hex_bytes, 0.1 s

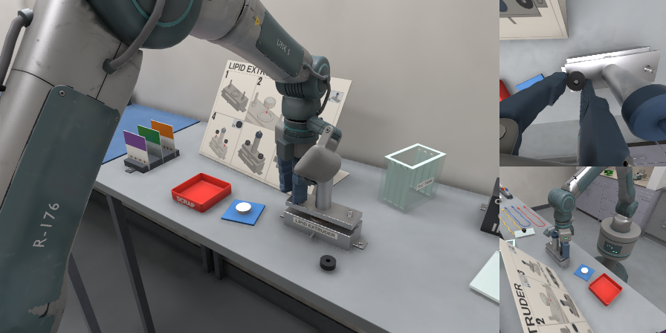R 86 397 601, 0 100 0, 47 0 -88, 27. Camera 473, -2 47 88, 100 4 0

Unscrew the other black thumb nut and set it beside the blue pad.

7DD7F38027EA7F9A1E88A
